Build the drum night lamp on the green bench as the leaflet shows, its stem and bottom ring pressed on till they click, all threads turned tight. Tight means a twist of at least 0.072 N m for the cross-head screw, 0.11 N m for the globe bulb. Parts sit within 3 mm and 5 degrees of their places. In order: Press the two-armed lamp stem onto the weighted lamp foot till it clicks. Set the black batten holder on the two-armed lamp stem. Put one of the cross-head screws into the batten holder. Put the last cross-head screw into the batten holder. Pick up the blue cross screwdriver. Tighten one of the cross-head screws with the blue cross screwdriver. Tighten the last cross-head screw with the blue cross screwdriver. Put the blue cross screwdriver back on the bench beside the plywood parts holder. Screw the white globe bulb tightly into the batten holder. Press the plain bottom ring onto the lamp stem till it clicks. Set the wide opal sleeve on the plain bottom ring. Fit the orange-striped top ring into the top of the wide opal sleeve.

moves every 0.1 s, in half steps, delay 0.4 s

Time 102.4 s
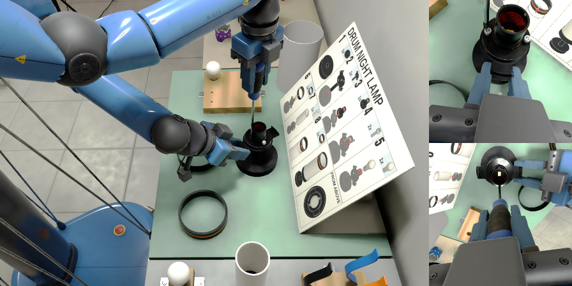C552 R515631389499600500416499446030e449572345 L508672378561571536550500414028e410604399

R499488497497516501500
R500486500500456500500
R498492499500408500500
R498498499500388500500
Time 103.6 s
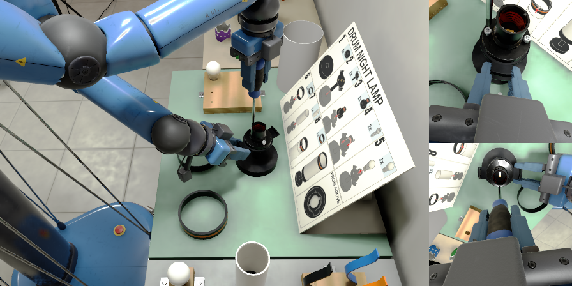C552 R515629389500600499428499431030e448573345 L508672378561571536551500414028e410604399

R500498500500400500500
R500498500500388500500
R500498500500386500500
R500500500500386500500
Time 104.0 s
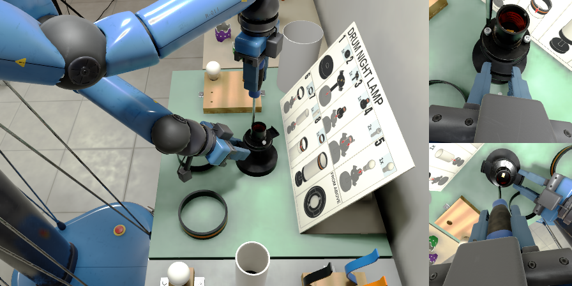C552 R515629389501600499456499410030e448573345 L508672378561571536551500414028e410604399

R500500500500384500500
R500498500500384500500
R497498501500384500500
R497498501500384500500
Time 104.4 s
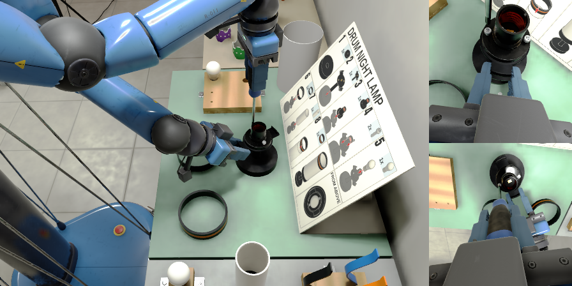C552 R515629389501600500538499408030e448574345 L508672378561571536551500414028e410604399

R500498500500384500500
R500498500500384500500
R500500500500384500500
R500498500501386498500
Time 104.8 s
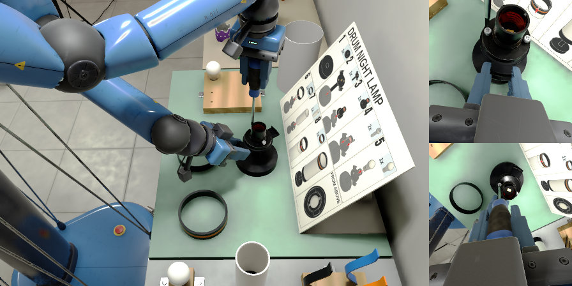C552 R515629389501600501596500472030e448574344 L508672378561571536551500414028e410604399

R500498500501384498500
R498498499500384500500
R500498500500392500500
R500498500500434500500
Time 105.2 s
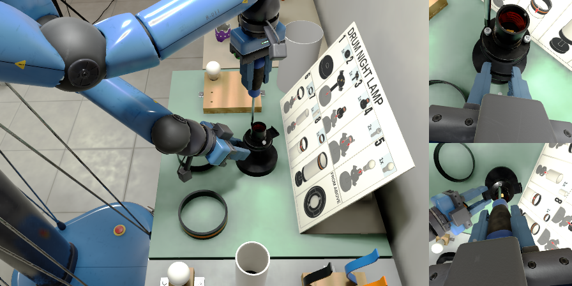C552 R515629389500600501582500557030e448574344 L508672378561571536551500414028e410604399

R500498500500478500500
hold
R500500500500500500500
R500502500
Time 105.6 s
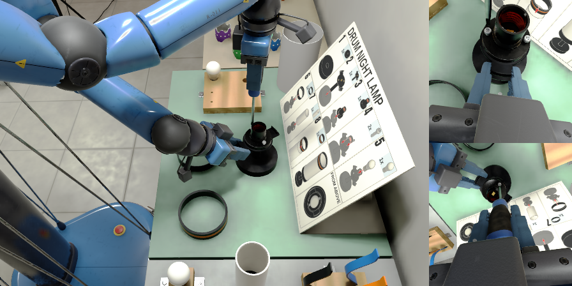C552 R515628389499600501516499599030e449573344 L508672378561571536551500414028e410604399

R500514500
R498526499502508501500
R498520499502548501500
R500508500500592500500
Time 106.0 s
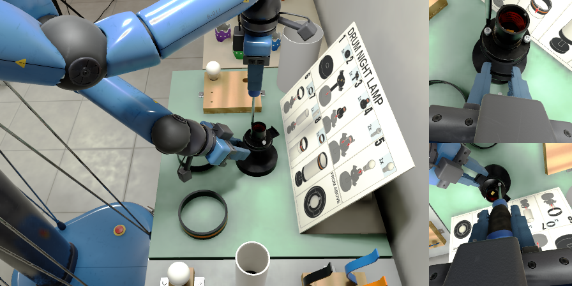C552 R515628389499600501512499599030e449573345 L508672378561571536551500414028e410604399

R500506500500612500500
R500506500500616500500
R500506500500616500500
R500506500500616500500
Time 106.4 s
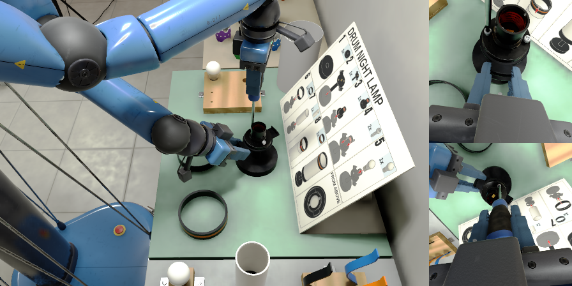C552 R515632389499600502536498593030e449573344 L508672378561571536551500414028e410604399

R500506500500618500500
R500506500500618500500
R500506500501616498500
R500506500501616498500
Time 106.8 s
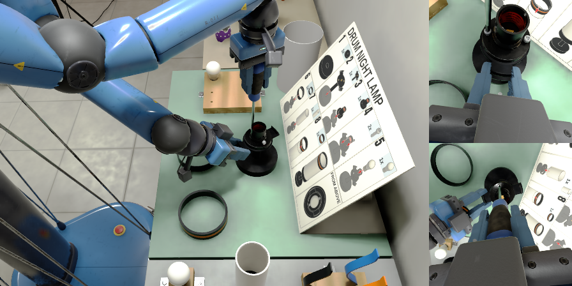C552 R515632389501600502595499532030e448574344 L508672378561571536551500414028e410604399

R500506500501618498500
R500506500501616498500
R500506500501616498500
R500506500501616498500
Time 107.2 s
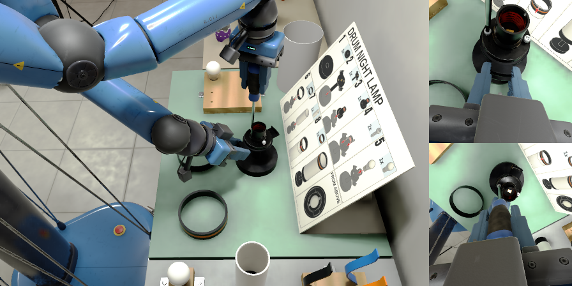C552 R515632389502600500584499446030e448574344 L508672378561571536551500414028e410604399

R500506500501618498500
R500506500501618498500
R501506498500616500500
R501506498500616500500
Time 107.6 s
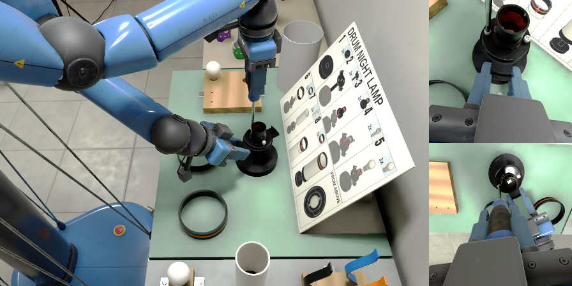C552 R515632389501600499511499401030e448574345 L508672378561571536551500414028e410604399

R500506500498616499500
R500506500498618499500
R500506500499618497500
R498504499499608497500
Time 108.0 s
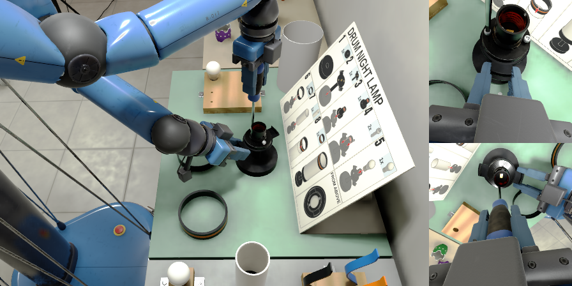C552 R515632389499600498430498429030e449573345 L508672378561571536551500414028e410604399

R499492497498568499500
R501482498500516500500
R500482500500454500500
R500492500500406500500
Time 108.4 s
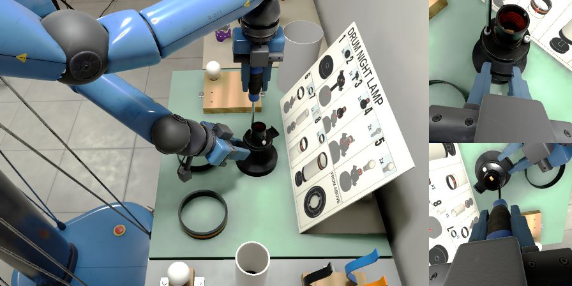C552 R515632389498600499400498509030e449572346 L508672378561571536551500414028e410604399

R500498500500388500500
R500498500500386500500
R500498500500386500500
R500498500500386500500
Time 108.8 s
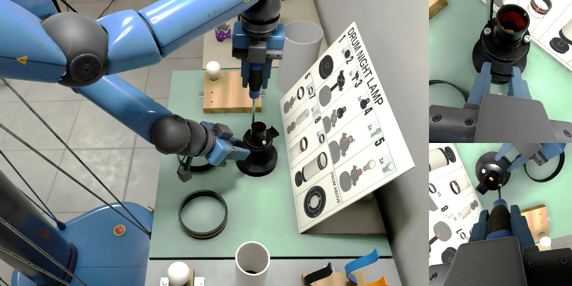C552 R515629389499600498400499491030e449572345 L508672378561571536551500414028e410604399

R500498500500384500500
R500498500500384500500
R500498500500384500500
R499500502500384500500
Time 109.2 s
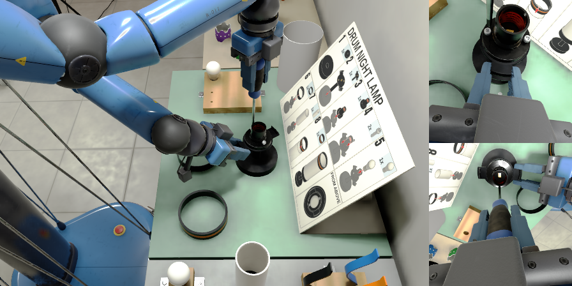C552 R515629389500600498434499424030e449573345 L508672378561571536551500414028e410604399

R499500502500384500500
R500498500500384500500
R500498500500384500500
R500500500500384500500
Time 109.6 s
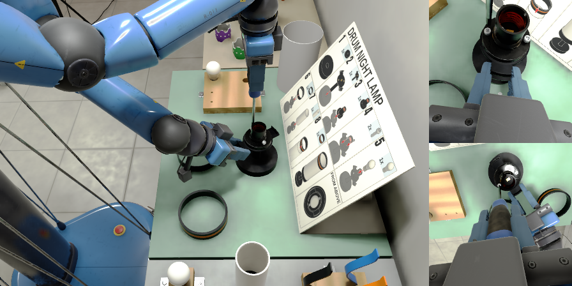C552 R515629389502600499517499402030e448574345 L508672378561571536551500414028e410604399

R500498500500384500500
R500498500500386500500
R499498502500384500500
R500498500500384500500
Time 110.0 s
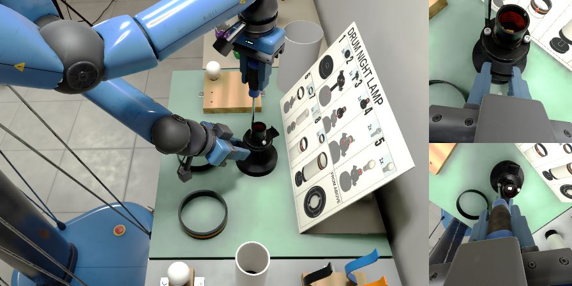C552 R515629389502600501587499452030e448575344 L508672378561571536551500414028e410604399

R498498499500384500500
R498498499500386500500
R500498500501384498500
R500498500501392498500
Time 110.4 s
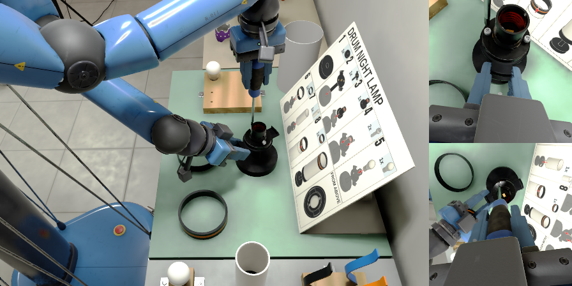C552 R515629389500600502593499537030e448574344 L508672378561571536551500414028e410604399

R500500500500434500500
R500498500500478500500
R500498500500496500500
hold
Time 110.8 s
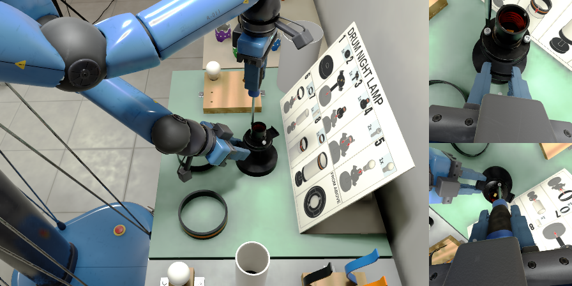C552 R515628389499600502530499595030e449574344 L508672378561571536551500414028e410604399

R500502500
R500514500
R500526500500508500500
R500520500500548500500
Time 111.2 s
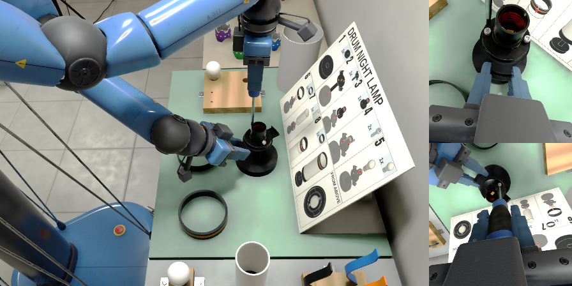C552 R515629389499600501511499599030e449573344 L508672378561571536551500414028e410604399

R500508500500592500500
R498506499500614500500
R500506500500616500500
R500506500500616500500
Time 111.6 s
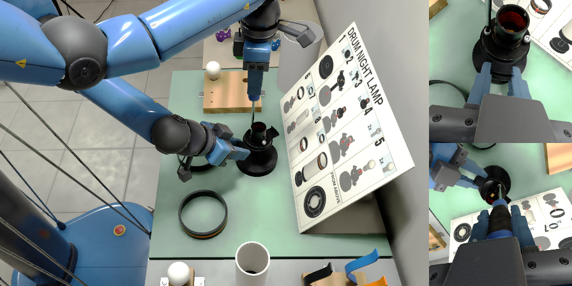C552 R515632389499600501519499598030e449573344 L508672378561571536551500414028e410604399

R500506500500618500500
R500506500501618498500
R500506500501616498500
R500506500501616498500
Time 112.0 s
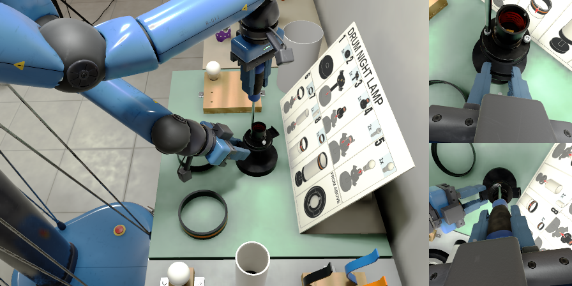C552 R515632389500600502586499552030e448574344 L508672378561571536551500414028e410604399

R500506500501618498500
R500506500501618498500
R500506500501616498500
R501506498501616498500
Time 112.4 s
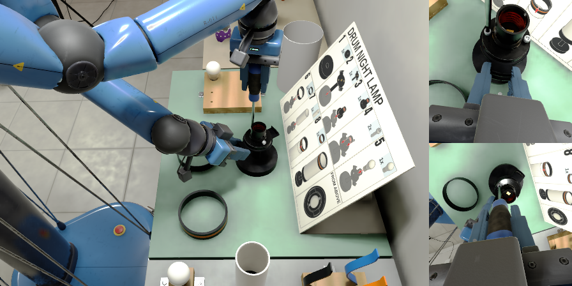C552 R515632389502600501590499456030e448574344 L508672378561571536550500414028e410604399

R501506498501616498500
R501506498498618499500
R500506500498618499500
R501506498499618497500
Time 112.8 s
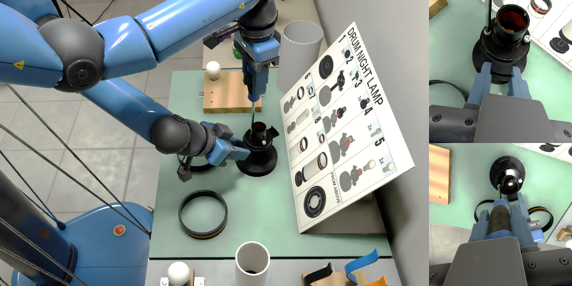C552 R515632389502600499533499406030e448574345 L508672378561571536550500414028e410604399

R501506498499616497500
R501506498498616499500
R501506498498616499500
R499506497498618499500
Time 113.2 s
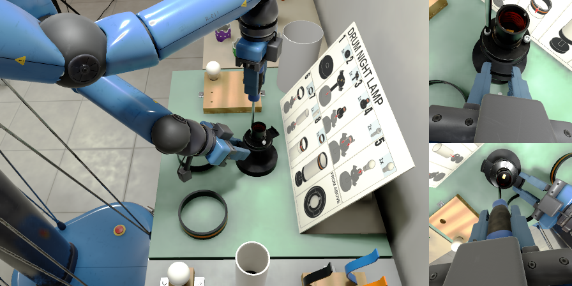C552 R515632389500600498447498415030e449573345 L508672378561571536550500414028e410604399

R498504499498610499500
R498492499498568499500
R498482499498516499500
R498482499498456499500
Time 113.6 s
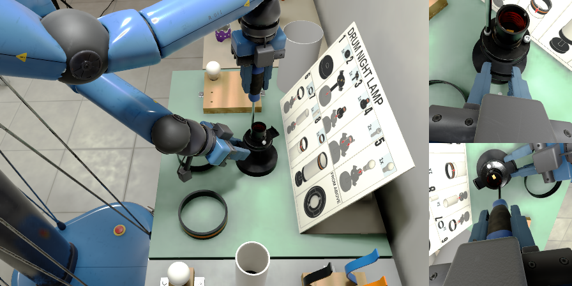C552 R515632389498600499400498498030e450572346 L508672378561571536550500414028e410604399

R500492500500408500500
R500498500500388500500
R500498500500384500500
R500498500500384500500
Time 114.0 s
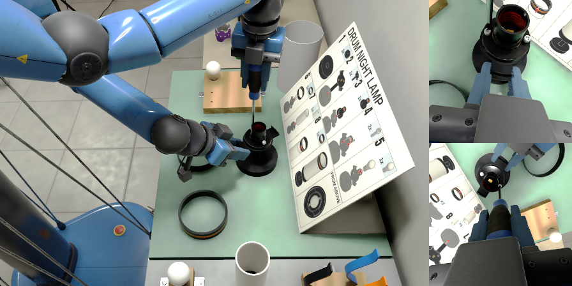C552 R515630389498600498402499521030e449572345 L508672378561571536551500414028e410604399

R500498500500384500500
R500498500499384502500
R500498500499386502500
R502498501500384500500
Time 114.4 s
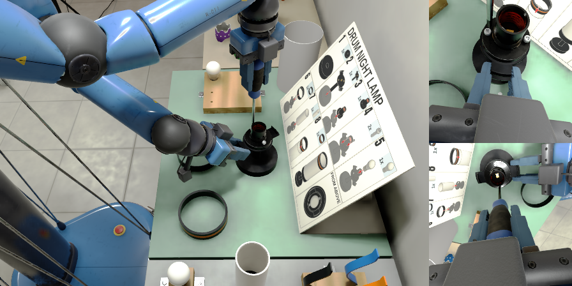C552 R515629389500600498420499441030e449573345 L508672378561571536550500414028e410604399

R502500501500384500500
R500500500500384500500
R498498499500384500500
R498498499500386500500
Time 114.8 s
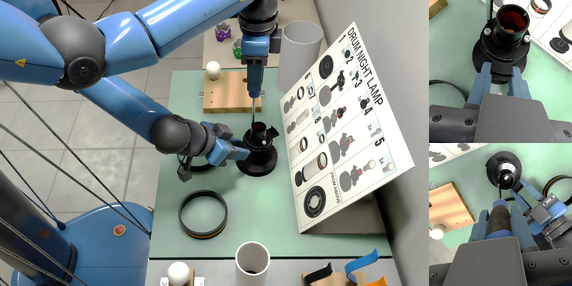C552 R515629389502600498495498400030e448574345 L508672378561571536550500414028e410604399

R499498502500386500500
R501498503500384500500
R500498500500384500500
R498498499500384500500
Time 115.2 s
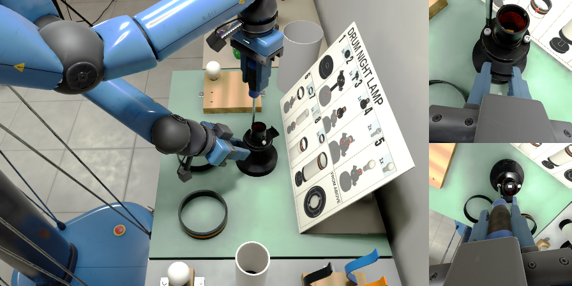C552 R515629389502600500575499434030e447575344 L508672378561571536550500414028e410604399

R498498499500384500500
R500498500500384500500
R500500500500384500500
R500500500500384500500
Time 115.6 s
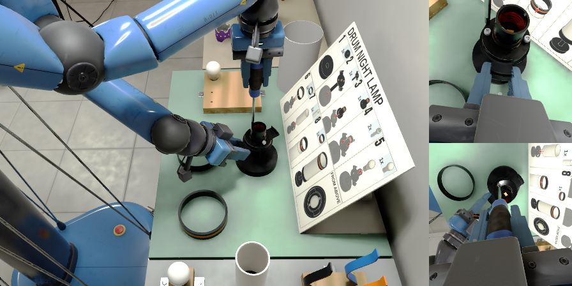C552 R515629389501600502599499516030e448575344 L508672378561571536550500414028e410604399

R500498500500394500500
R500498500500434500500
hold
hold
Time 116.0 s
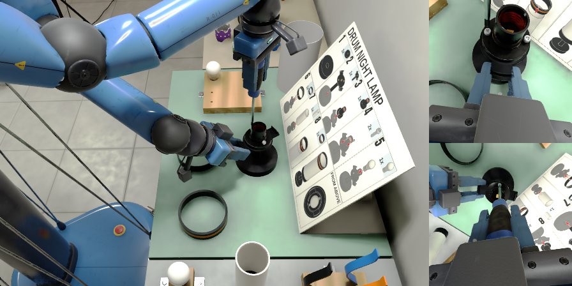C552 R515629389499600502550499587030e449574344 L508672378561571536550500414028e410604399

R500498500500500500500
hold
R500502500
R498514499
